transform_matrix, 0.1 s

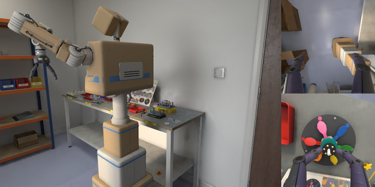R 465 -466 70, 0 0 -100, 98 18 0, 34, tips 0 -23 146, 0 28 146. L 335 351 381, 0 0 -100, 0 -100 0, 126, tips 0 75 146, 0 -74 147. Base. Camera -924 749 501, 69 -70 -19, -72 -70 -1
right matrix: -0.182 0.983 -0.004 0.465 0.983 0.182 0.001 -0.466 0.001 -0.004 -1.000 0.070; gripper: 0.034; thumb: 0.000 -0.023 0.146; index: 0.000 0.028 0.146
left matrix: 1.000 0.000 -0.002 0.335 0.000 -1.000 0.001 0.351 -0.002 -0.001 -1.000 0.381; gripper: 0.126; thumb: 0.000 0.075 0.146; index: 0.000 -0.074 0.147
base: 0.000 0.000 0.000

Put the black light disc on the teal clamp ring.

right matrix: -0.181 0.983 -0.004 0.465 0.983 0.181 0.000 -0.466 0.000 -0.004 -1.000 0.065; gripper: 0.020; thumb: 0.000 -0.019 0.145; index: 0.000 0.020 0.145
left matrix: 1.000 0.000 -0.002 0.335 0.000 -1.000 0.002 0.351 -0.002 -0.002 -1.000 0.381
